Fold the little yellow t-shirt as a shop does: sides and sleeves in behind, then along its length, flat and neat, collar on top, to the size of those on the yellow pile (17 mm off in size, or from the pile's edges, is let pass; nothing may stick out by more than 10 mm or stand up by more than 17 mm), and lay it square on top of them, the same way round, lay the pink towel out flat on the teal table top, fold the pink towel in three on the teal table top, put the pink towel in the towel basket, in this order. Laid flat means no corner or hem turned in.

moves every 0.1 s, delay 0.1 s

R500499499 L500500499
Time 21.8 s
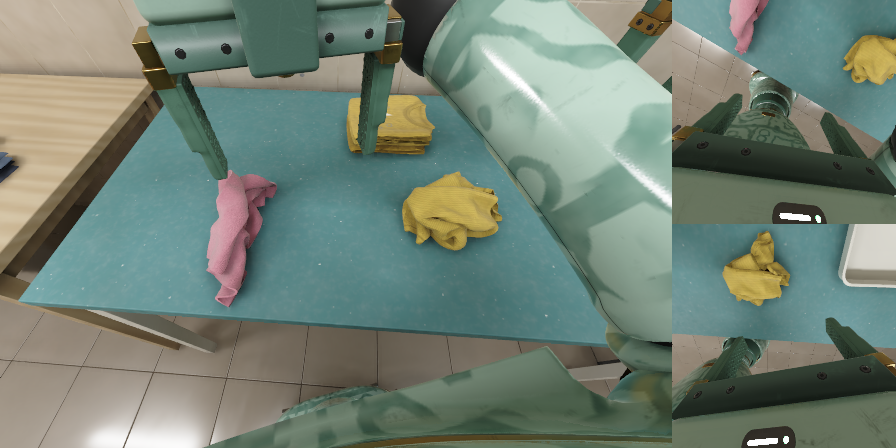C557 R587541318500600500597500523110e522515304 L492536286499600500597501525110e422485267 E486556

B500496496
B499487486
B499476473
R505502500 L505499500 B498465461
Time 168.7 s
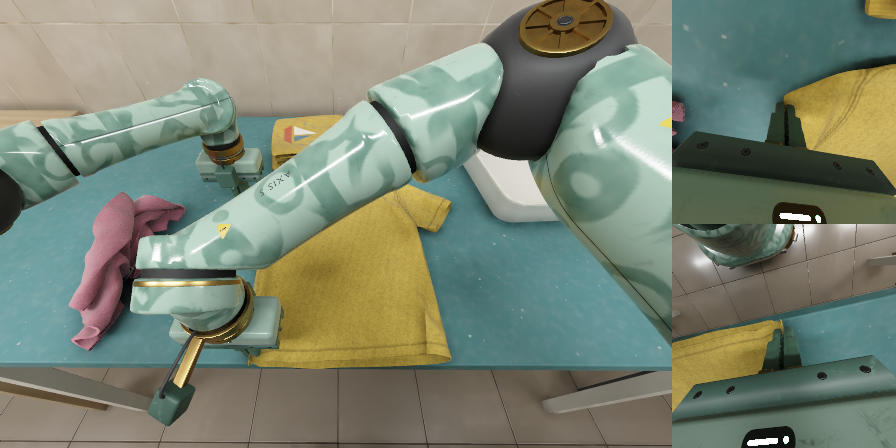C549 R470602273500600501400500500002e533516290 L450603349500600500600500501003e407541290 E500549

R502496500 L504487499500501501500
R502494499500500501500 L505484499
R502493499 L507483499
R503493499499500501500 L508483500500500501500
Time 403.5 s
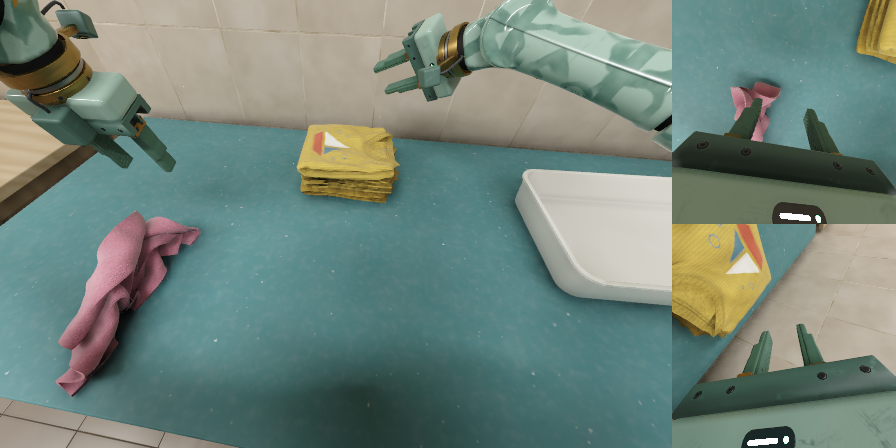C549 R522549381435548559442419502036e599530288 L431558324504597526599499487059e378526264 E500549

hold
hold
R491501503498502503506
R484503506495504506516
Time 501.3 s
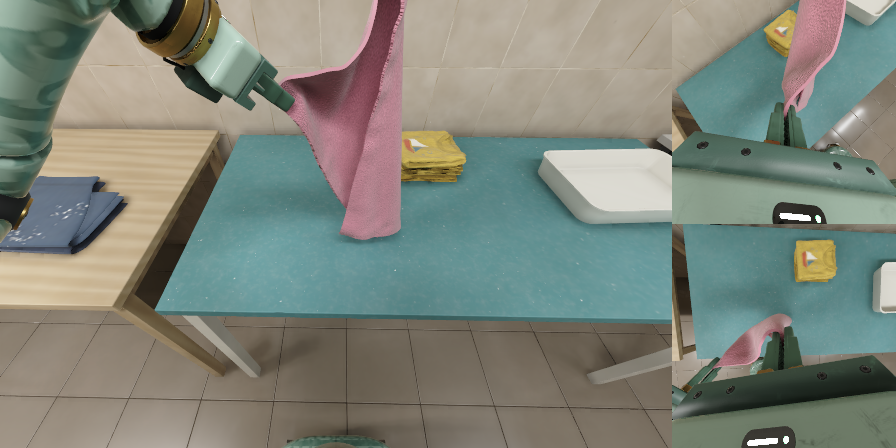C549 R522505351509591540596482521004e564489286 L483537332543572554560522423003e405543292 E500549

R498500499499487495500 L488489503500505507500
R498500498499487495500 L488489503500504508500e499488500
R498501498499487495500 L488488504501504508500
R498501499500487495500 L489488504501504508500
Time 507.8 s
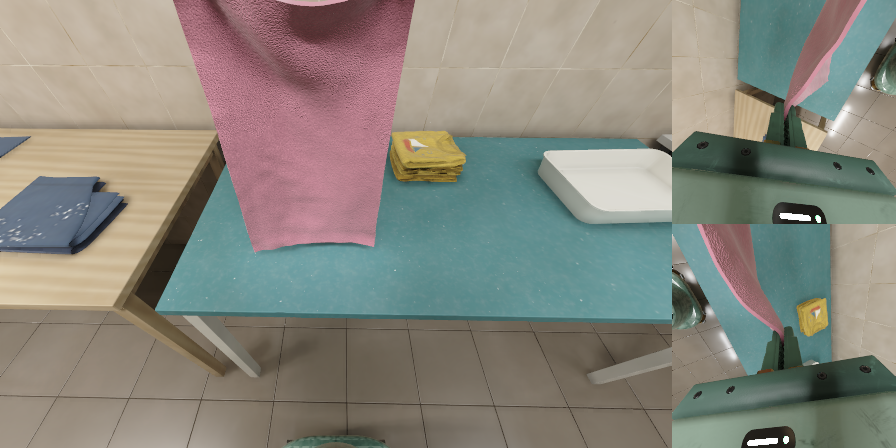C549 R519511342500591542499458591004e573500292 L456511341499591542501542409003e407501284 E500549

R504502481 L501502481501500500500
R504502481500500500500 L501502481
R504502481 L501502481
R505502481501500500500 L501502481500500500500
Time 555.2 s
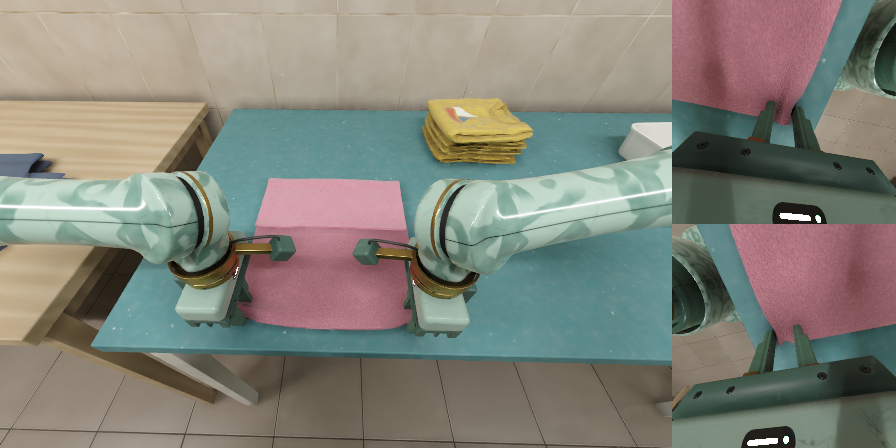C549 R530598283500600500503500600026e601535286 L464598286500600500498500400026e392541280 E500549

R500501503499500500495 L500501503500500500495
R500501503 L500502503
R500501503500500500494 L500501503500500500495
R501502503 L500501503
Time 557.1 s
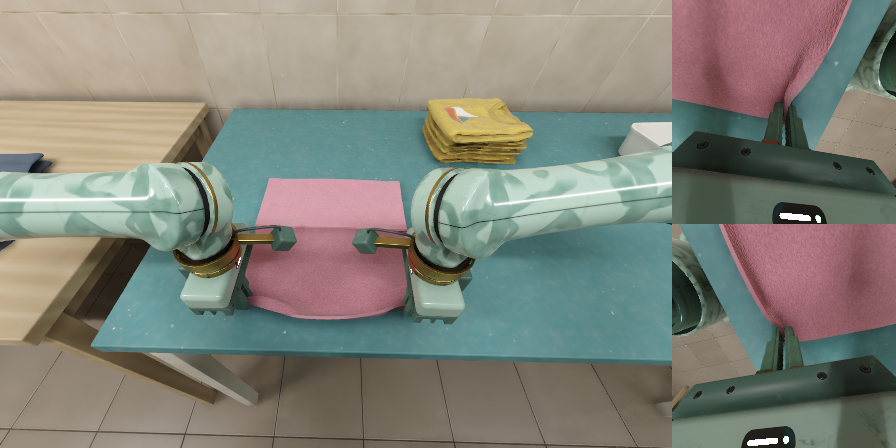C549 R530598287500600500503500600005e601535286 L464598289500600501498501400006e392541280 E500549

R500490501503499500500 L500489501503500500500
R501486502504500500500 L500485501504500500500
R501484502505500500500 L500484502504500501500
R500484503504500500500 L500484503504500501500
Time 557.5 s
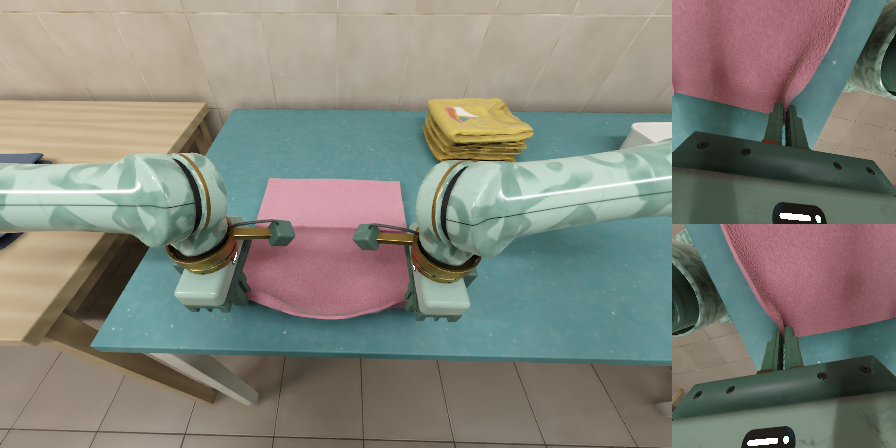C549 R530594287500600505502495600005e602532286 L464594290500600505498505400006e392538280 E500549

R500484505504500500500 L500483505504500500500
R500483507504500500500 L500483507503500500500
R500482509503500500500 L500482509503500500500
R500481511503500500500 L500482511503500500500
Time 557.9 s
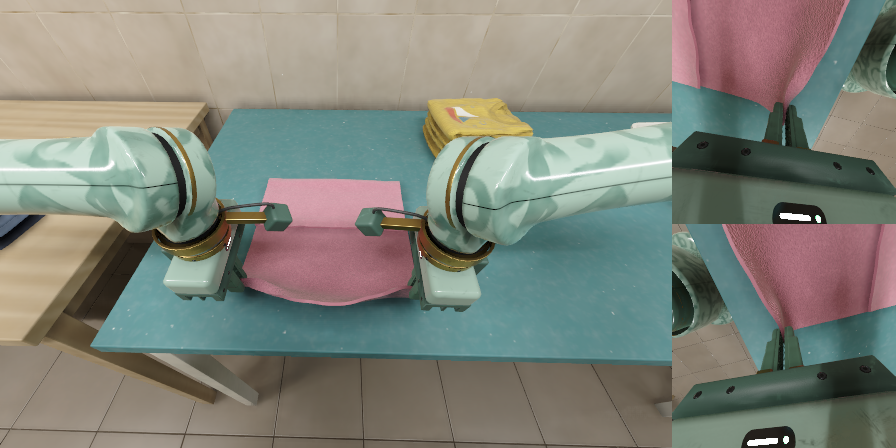C549 R530587289500599511502489599005e602526285 L464587292500599510498510401006e392533280 E500549

R501482512503500500500 L500483512503500500500
R501483514 L501483514503500500500
R501484515 L501483515501500500500
R500484516 L500484517499500500500
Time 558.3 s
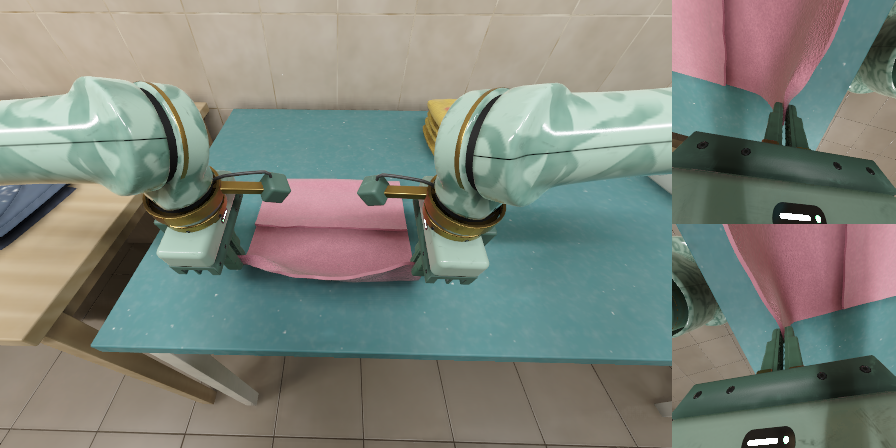C549 R530579295500599514502486599004e602522284 L464579298500599514498514401006e392528280 E500549

R500484518499500500500 L500485518498500500500
R501486519498500500500 L500486518498500500500
R501488520497500500500 L501488519498500500500
R501490520 L501490521498500500500
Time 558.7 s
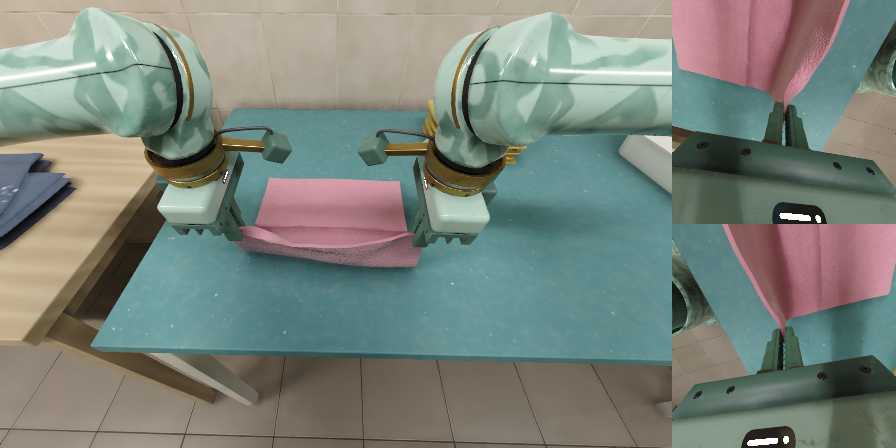C549 R530573303500599512502488599004e602519283 L464573305500599512498512401006e394525281 E500549

R501493521497500500500 L501493521497500500500
R501495521496500500500 L501495521497500500500
R500496522496500500500 L500496522496500500500
R500497523496500500500 L500496523495500500500
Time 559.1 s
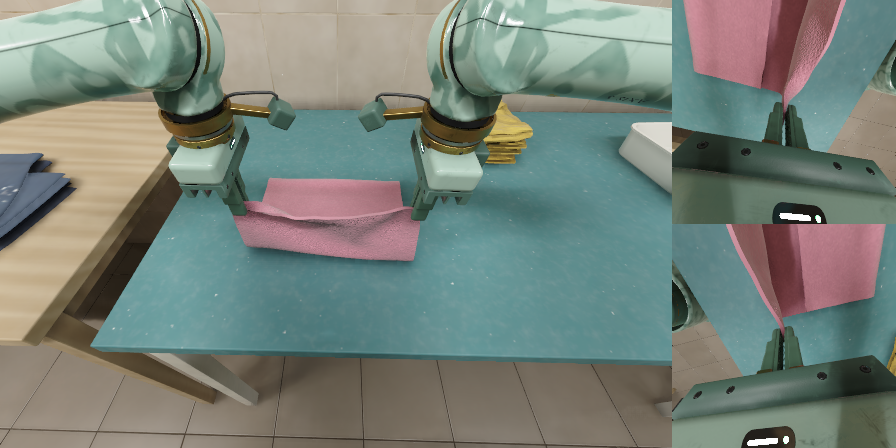C549 R531569312500600507502493600004e599518285 L464570315500600507498507400006e398524283 E500549

R501498523496500500500 L501497523496500500500
R501499523496500500500 L501499522497500500500
R501500522497500500500 L501501522498500500500
R501503521 L501503522498500500500
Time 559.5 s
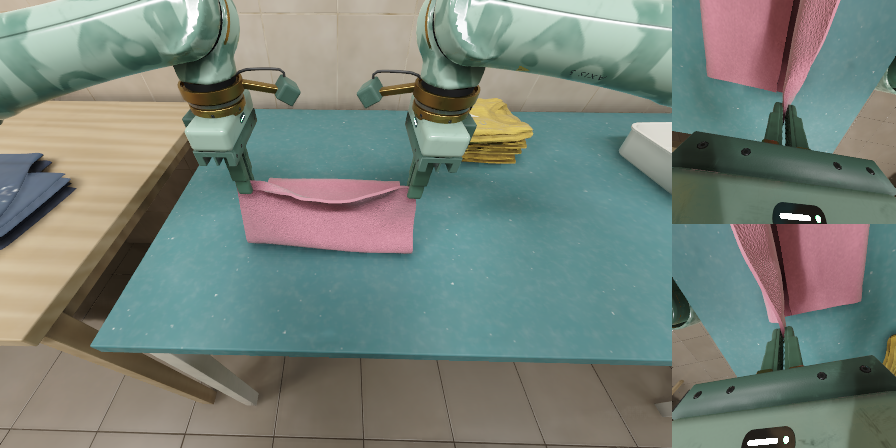C549 R531569322500600500502500600004e594519288 L465569325499600500498500400006e404524286 E500549

R501505521499500500500 L501505521
R501507521 L501508521499500500500
R500509521499500500500 L500509520
R500510520 L500510519500500500500
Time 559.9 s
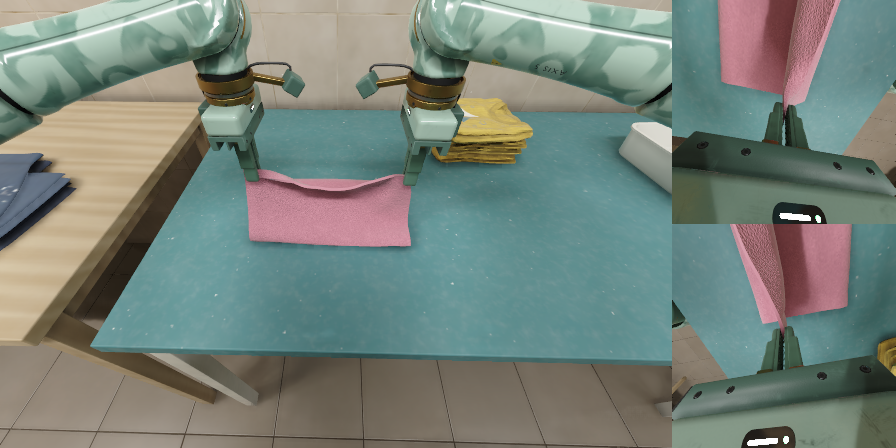C549 R531571332500600497502503600004e589522291 L465571334500600497497497400006e410526290 E500549

R501511518500500500495 L501511519499500500500
R501512518 L501512519
R500514518500500500500 L500513518
R500514517 L500514517500500500500
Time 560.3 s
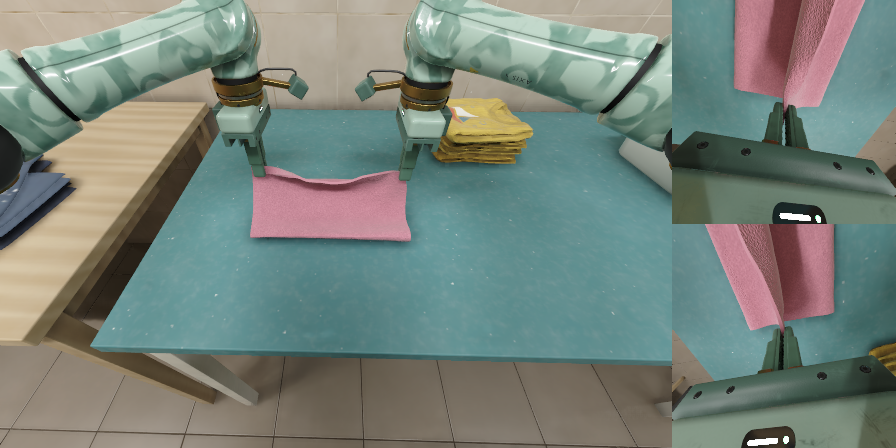C549 R532576340500600495501505600003e584526293 L465576343500600495497495400006e417530293 E500549

R500512513499500500500 L501512513
R501508510 L501508510
R500504504 L500504505
hold
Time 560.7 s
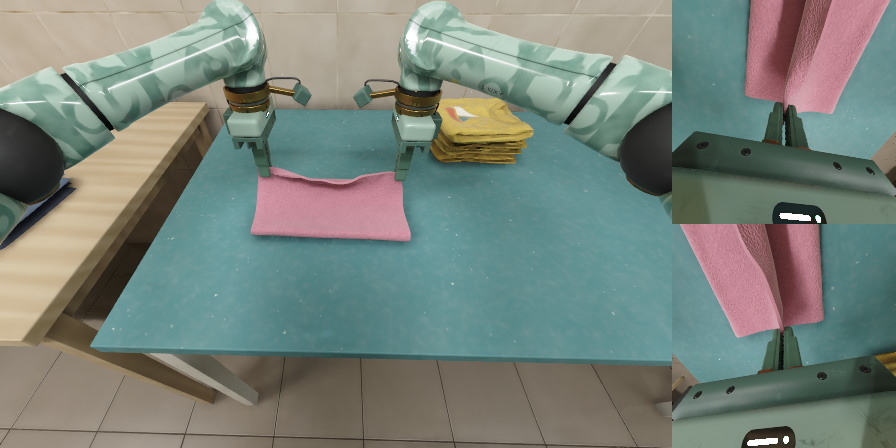C549 R532581346500600494501506600003e578530295 L465581349499600494497494400006e422533294 E500549

R500499499
hold
hold
R500502503 L500502502
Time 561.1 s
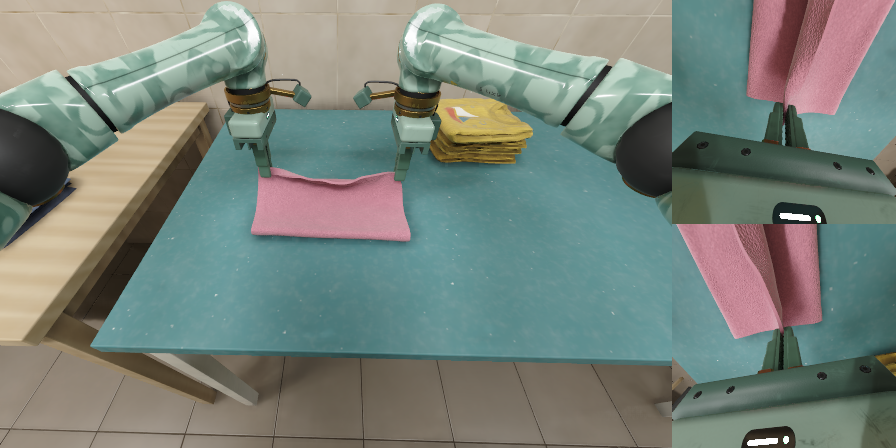C549 R532582347500600494501506600003e578530295 L465582349499600495497495400006e422534294 E500549

R501504507500501499500 L500504505
R501506510 L501506508500499499500
R501507511501501500500 L500507509
R501508511 L500507508
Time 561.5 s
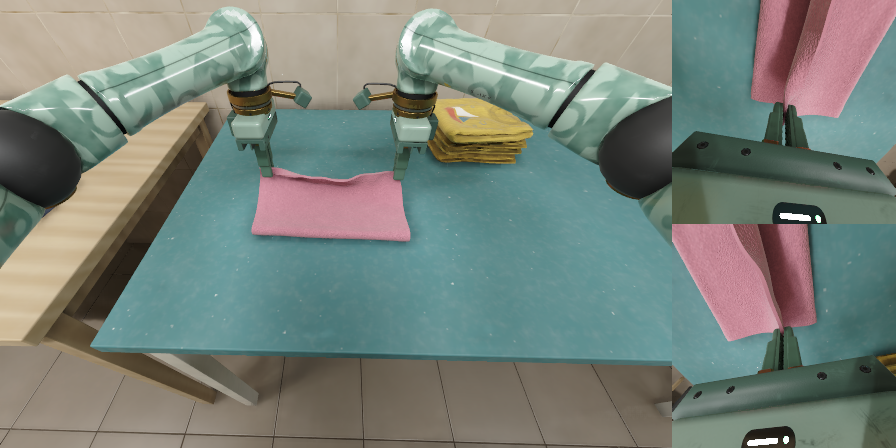C549 R532584350501600494502506600003e576532296 L465584352500600494498494400006e424535295 E500549

R501508511 L501507507
R501507509 L500507506
R500507507 L500507505
R501507506 L500506504
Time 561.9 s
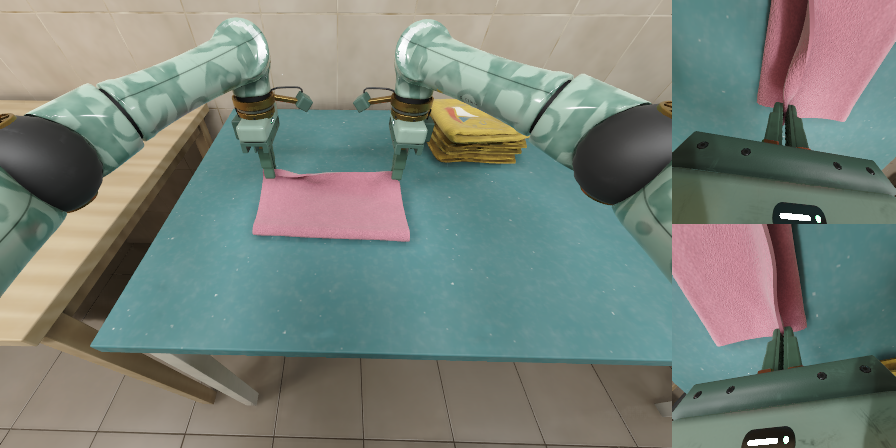C549 R532587355500600495503505600003e571534296 L465587355501600494498494400006e428537295 E500549

R500506506 L501506504
R500505506 L501506504
R501505505 L500505503
R500504503 L500504501
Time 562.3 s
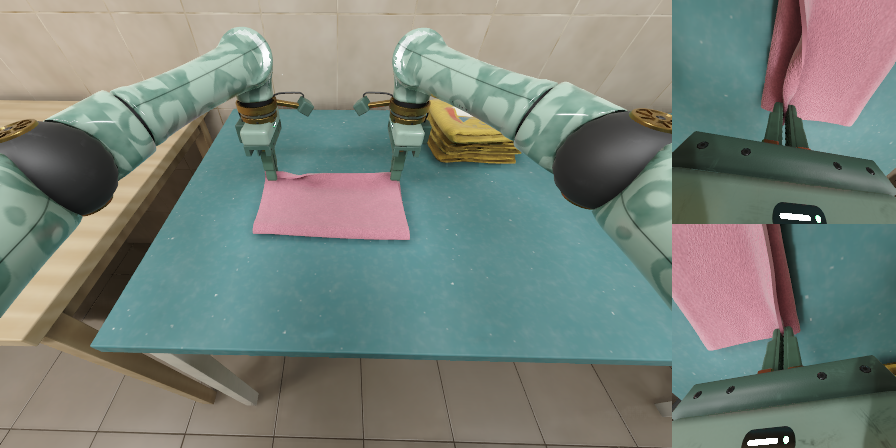C549 R532590358500600495503505600003e567536297 L466590357500600494498494400006e431538296 E500549

R500502502 L500502501
hold
R500500500
hold
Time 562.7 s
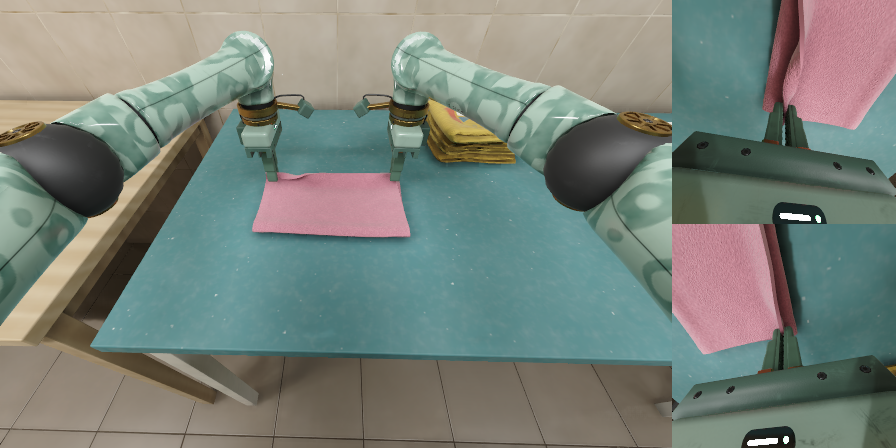C549 R533591359500600495503505600003e565537297 L466591358500600495498495400006e433539296 E500549

hold
L500500499
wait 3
R500499500 L500499500
R500499502501500500511 L500499502501500500508
R500499503 L500499503
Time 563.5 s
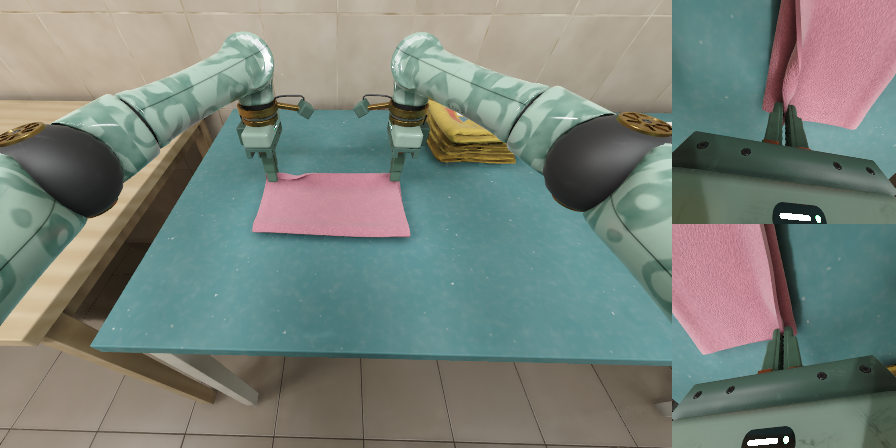C549 R533591359500600495503505600003e565537297 L466592358500600495498495400006e433539296 E500549

R500499503502500500518 L500499503502500500516
R500499504502500500500 L500498504502500500500
R501498504502500500509 L500498504502500500509
R500498504502500500500 L500499504502500500500
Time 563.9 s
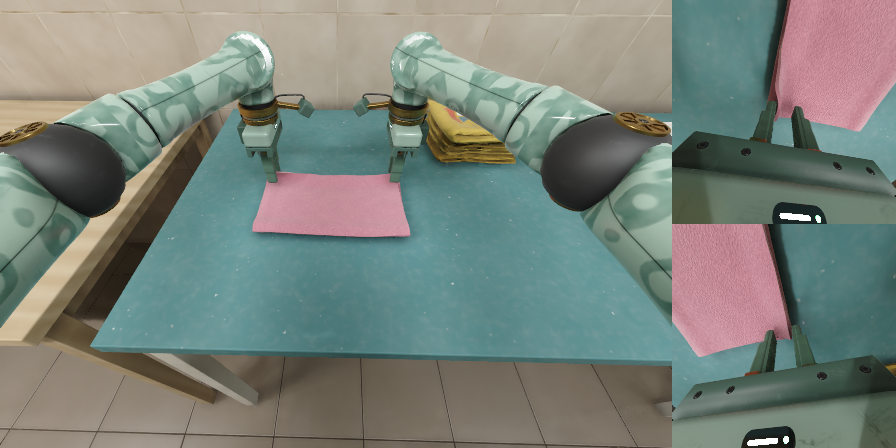C549 R533591361500600497503503600023e564537297 L466591360500600497498497400024e433539296 E500549

R500499504502500500506 L500499503503500500506
R500499503502500500500 L500499503
R500499502502500500500 L499499502502500500500
R500498502502500500500 L500498502
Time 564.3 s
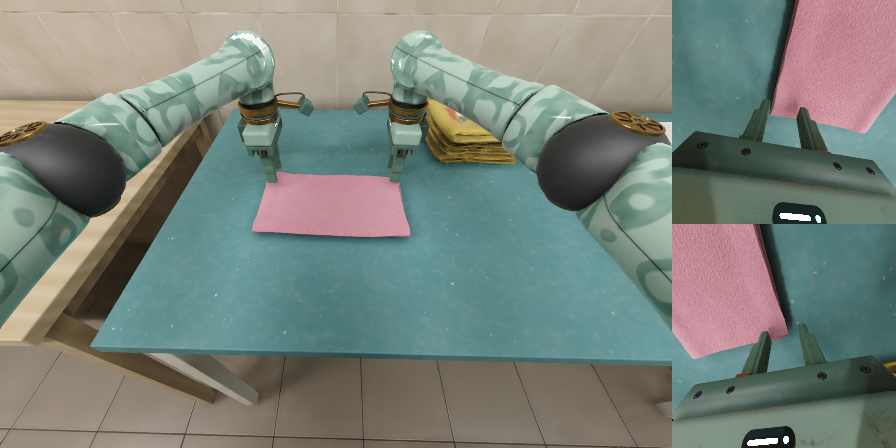C549 R533591362500600500503500600038e564537297 L465591361500600500498500400039e434539296 E500549

R500498501 L500498501502500500500
R500498500501500500500
R500498500501500500503 L500498499501500500503
R500498500501500500500 L500497500
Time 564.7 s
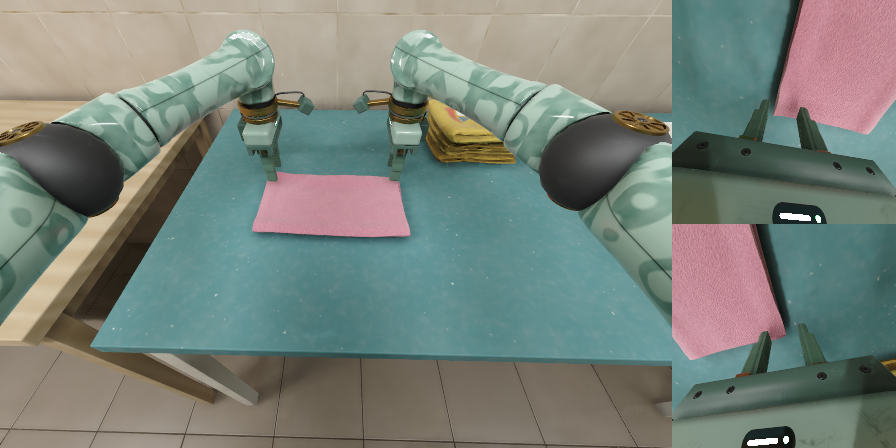C549 R533591363500600502503498600038e564537297 L465591362500600502498502400039e433539296 E500549

R500497499501500500500 L500497500
R500496499 L500496499501500500500
R500495499501500500505 L500495499
R500492498500501500500 L500492498
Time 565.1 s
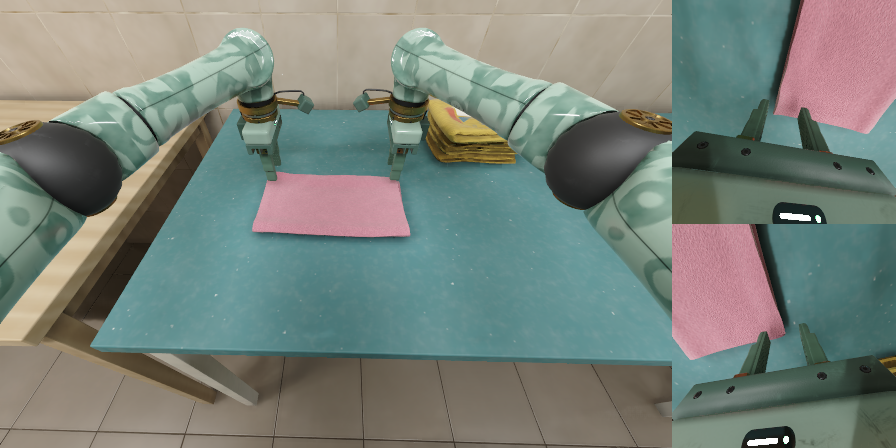C549 R533590363500600503503497600041e565536297 L465590362500600503498503400042e432538296 E500549

R500490497 L500490497500499500503
R500488496500501500500 L500488497500498500500
R500486495500502500500 L499487496500498500500
R501486495500502500500 L499486496500498500500
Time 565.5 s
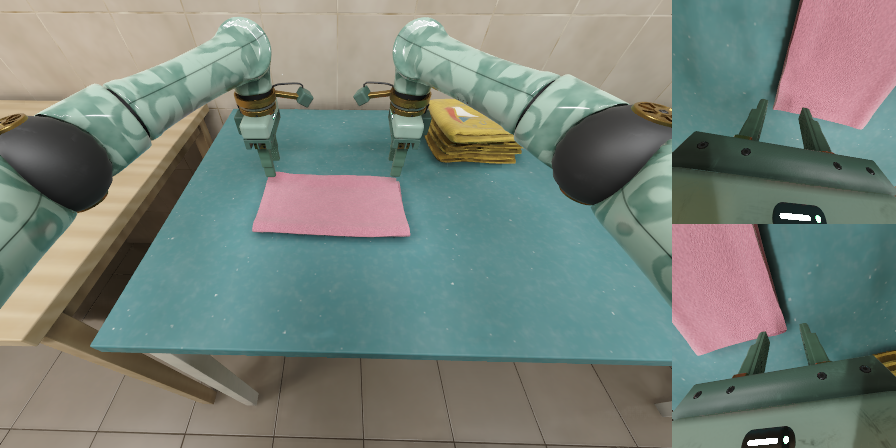C549 R532586362500600503504497600043e567534297 L466586362500600504499504400045e431537296 E500549

R500487495500502500503 L499486496500498500500
R500488495500502500500 L500488495500498500500
R500490495500503500500 L500491495500498500503
R500493495500503501500 L499493495499497500500
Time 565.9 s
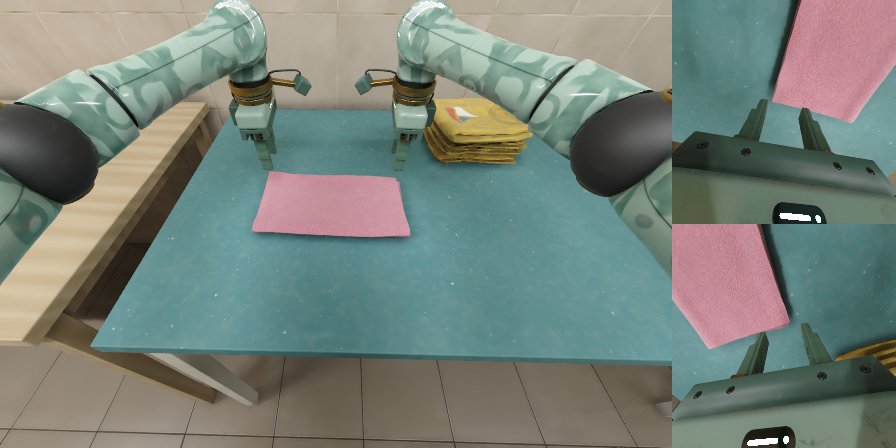C549 R533581361500600504507496600046e569531297 L465581360500600504502504400045e429534296 E500549

R500496495499504501500 L499495496499496500500
R500497494499505501500 L500496496499494499500
R500497494499507501500 L499497495499493499500
R501496494499509501500 L499497494499491499500
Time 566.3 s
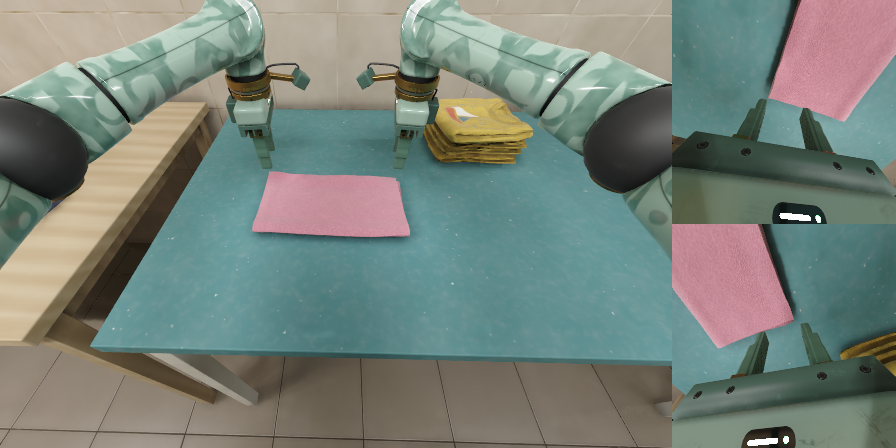C549 R533579358499600503513497599046e572530296 L465579358500600503509503400048e427533295 E500549

R500496494499510501503 L499497494499490498500
R500497493498512502500 L499497495498488498500
R500497493498513502500 L498498494498487498500
R501498493498515502500 L499498494498486498500
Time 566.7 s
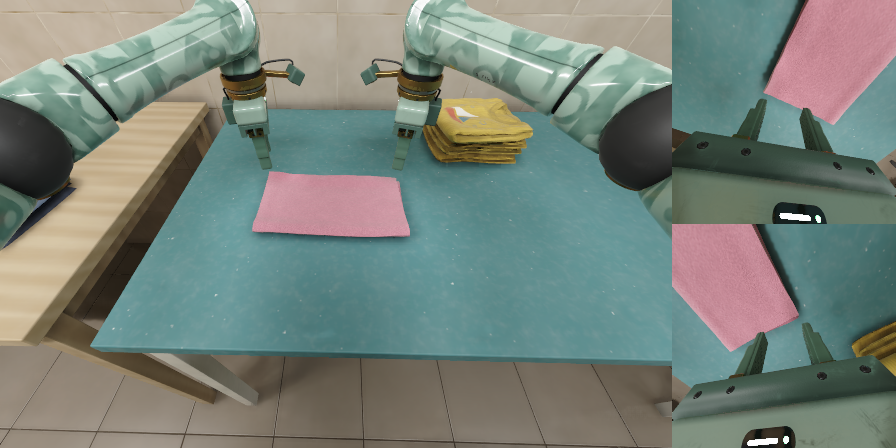C549 R533578356498600501528499596049e574529296 L464578356502600501524501403048e425532295 E500549

R501498493498515502500 L498497494498485498500
R501497493498516502500 L499497493498484498500
R501497492498517503500 L499497493497483498500
R501497492498518503500 L498498493497483498500
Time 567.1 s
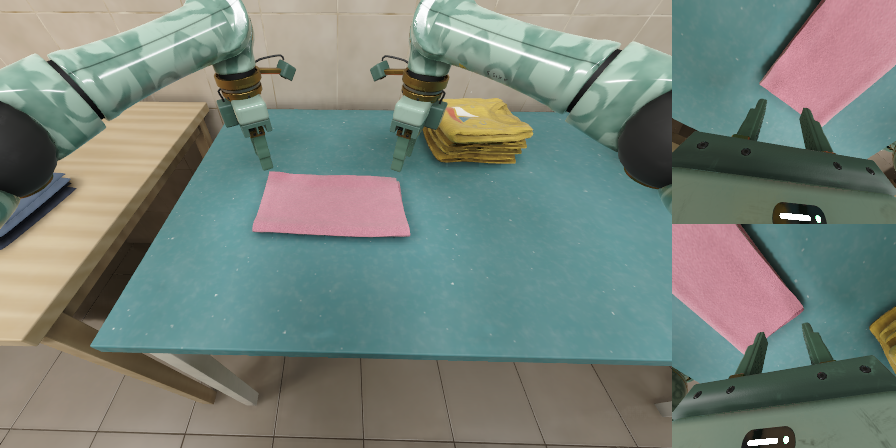C549 R533577353495600500550503587049e577528295 L464577354505600500545497411048e421531294 E500549

R501498493497518503500 L498498494497482498503
R500498493497518503500 L499498494498482497500
R501498493497518502500 L499498493498482497500
R502498492498518502500 L498498493497482497500
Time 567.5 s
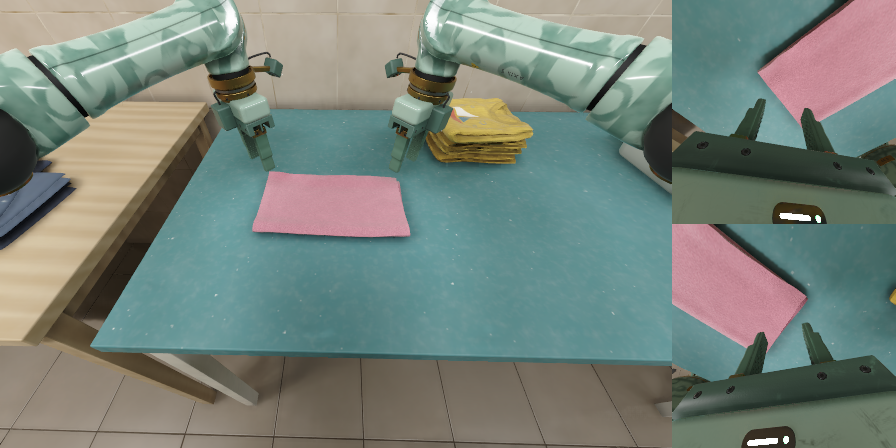C549 R533576350491600498571508570049e582526294 L463577351509600498567492426051e418529293 E500549

R501498492498519503500 L498498494497482497500
R501498493497518503500 L499498494497482498500
R501498494497517503500e508493496 L499498494497483498500
R501498494498517502500 L499498494498483498500
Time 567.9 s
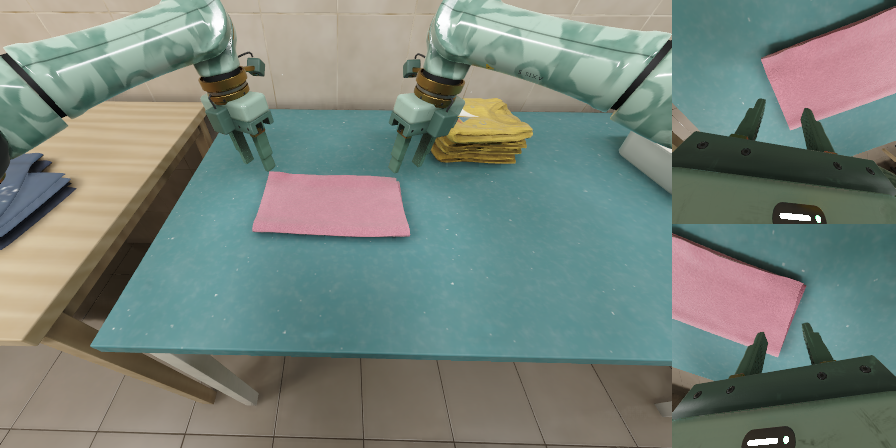C549 R534576347487599498587513547049e586525292 L463576349513599497584487448051e414528291 E500549

R501498494498516502500 L499498494498485498500
R500499496499509501500 L499499496499491498500
hold
hold
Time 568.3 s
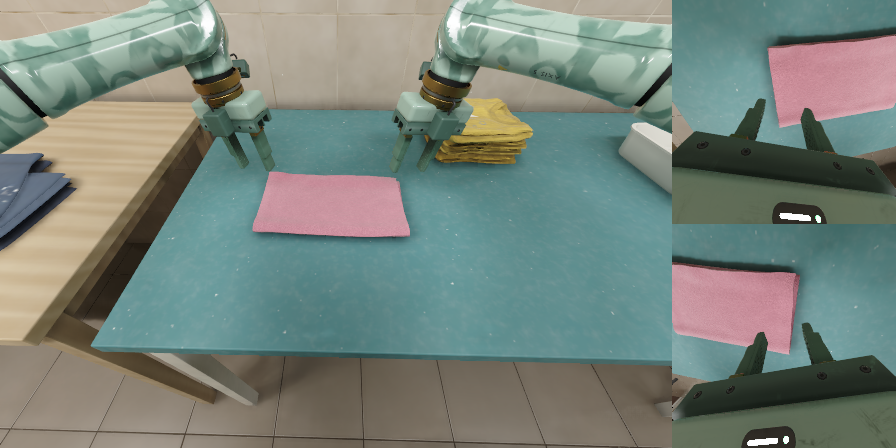C549 R534576346484599499595516528049e589523291 L462576347516599498593484466051e410527290 E500549

R500499499
R500499499500501501503 L500499499500499500500
R501499497499506501500 L499499498499494499500
R501499495498511502500 L499499496498489499500
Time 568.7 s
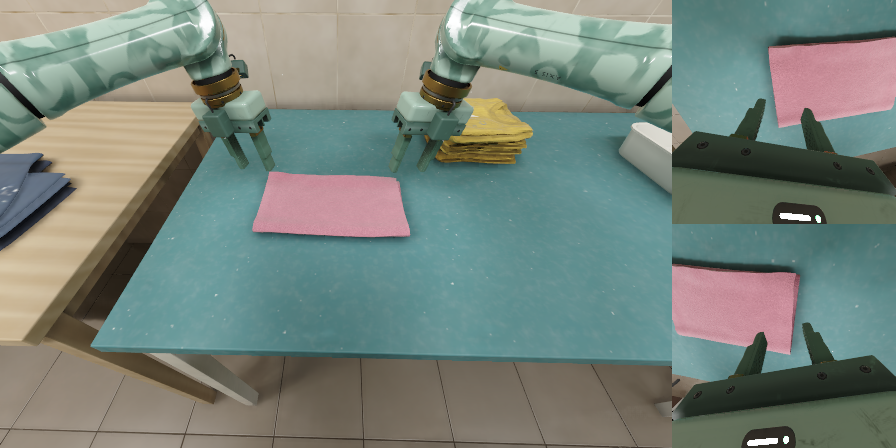C549 R534576345483599499595517526052e589522290 L462576347517599498593483468051e410527290 E500549

R501498495498513502500 L499498495498487499500
R501499496499513502500 L499498496499488498500
R501499496499511501500 L499499497499490498500
R500499496499509501500 L499499497498491499500
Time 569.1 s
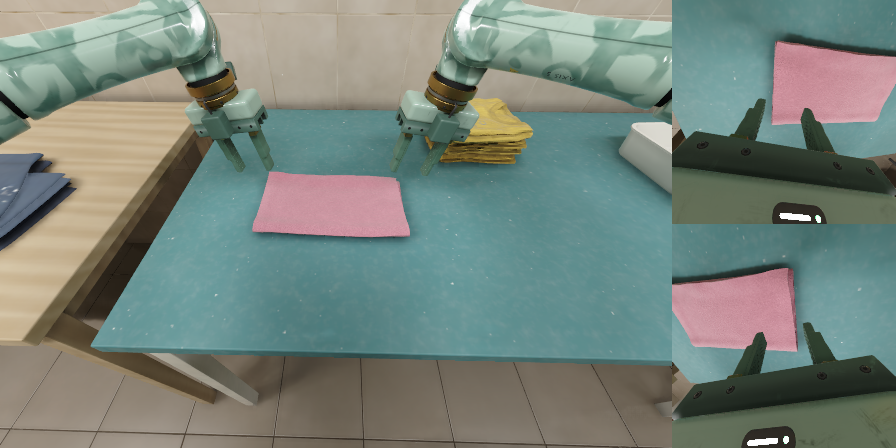C549 R535576344481598500598519507052e592522289 L462576346520598499597481486051e407526289 E500549

R500499497499507501500 L499499497499492499500
R500499498499505501500 L500499497500494499500
R500499498499503501500
hold
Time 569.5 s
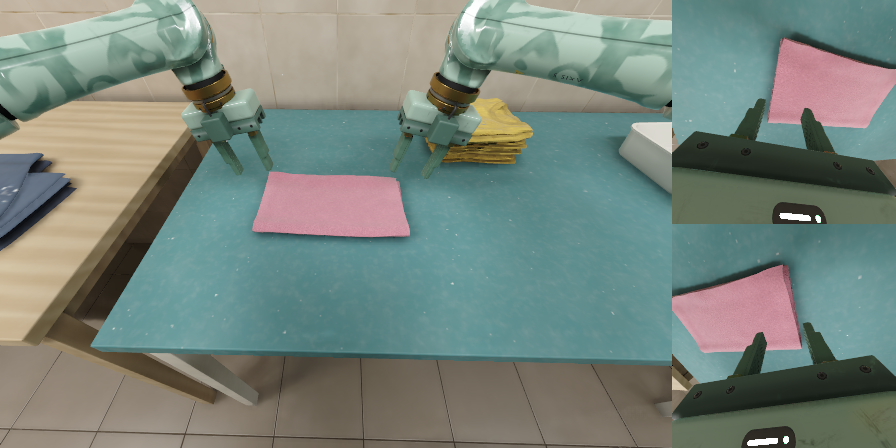C549 R535576343479598501598521497052e594521288 L462576345521598500598479497051e405526288 E500549

hold
R500499500
hold
hold
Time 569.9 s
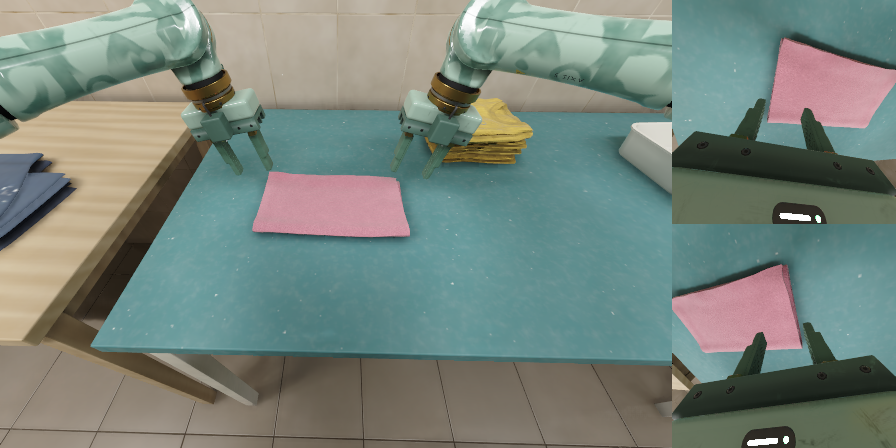C549 R535575343479598500598521497052e594521288 L461576345521598500598479497051e405526288 E500549

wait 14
R499504499 L501504500
R498508498 L501508500
R497513498 L502512500499499499500
R497515499501500501497 L503514499
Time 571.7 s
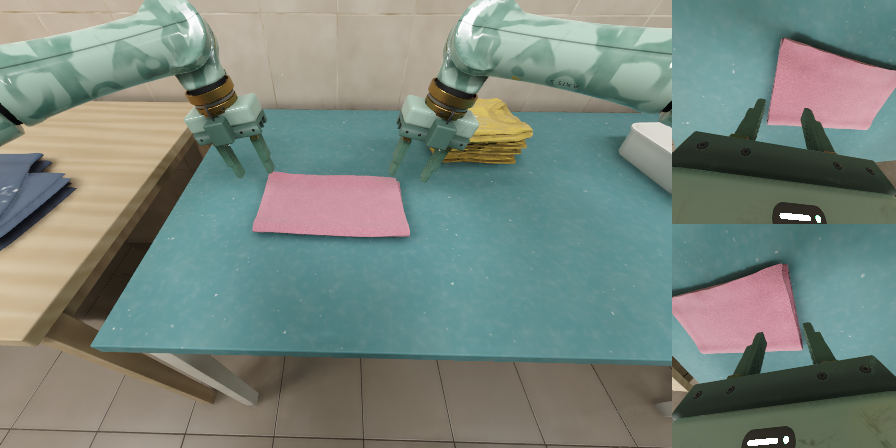C549 R534578342479598500598521497052e594522288 L462578345521598499598479497051e405527288 E500549

R497517498 L503516499
R498516498 L503516500
R498515499 L502515500
R498514499 L502514499500499499500
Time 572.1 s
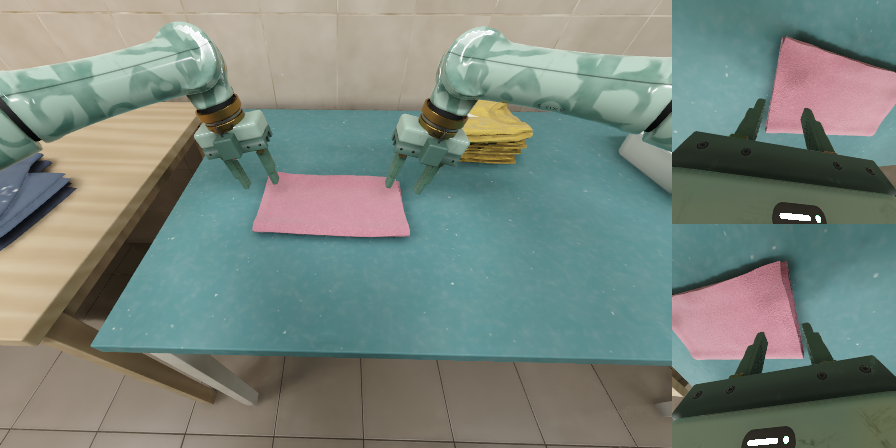C549 R533585342478598501598522497049e594526289 L463585345522598499598478497051e406531288 E500549

R498512499 L502512499
R499510499 L501510499
R499509499 L501508499
R499509500 L501508499
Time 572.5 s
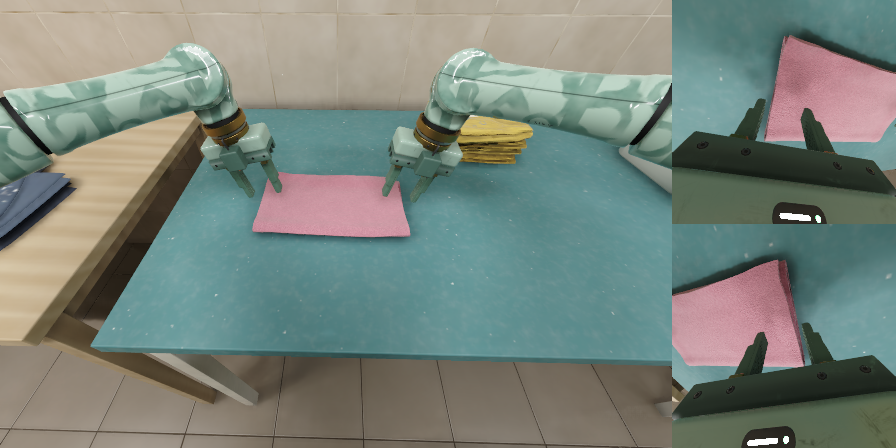C549 R532591342478598501598522497049e594529289 L464591345523597499597477498051e406534288 E500549

R499507500 L501508500
R499506499 L500507500
R500505499 L500505499
R500503500 L500503499
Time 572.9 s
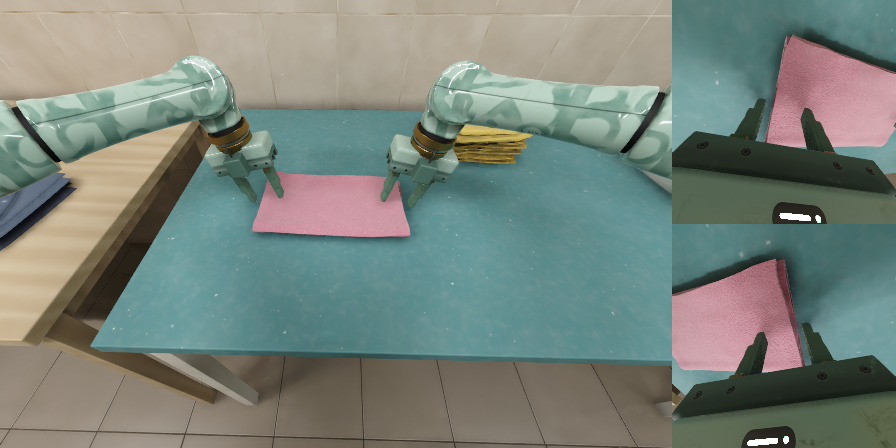C549 R532594342478598501598522497049e594531290 L464594345523597499597477498051e406536289 E500549

R500501500
hold
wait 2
R500501499 L501501500
R500502499 L501502500
